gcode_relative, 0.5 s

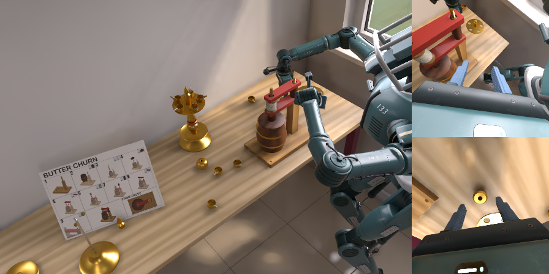R 440 -468 853, 0 0 -100, 29 -96 0, 68. L 340 -77 1110, -15 -70 -70, -97 23 -2, 52. Base. Camera 490 1153 2141, 17 -70 -70, -99 -12 -11

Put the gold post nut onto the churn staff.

T1 G91 G1 X-2.2 Y0.2 Z-48.7 A0.0 B0.0 C-0.5 S67.8
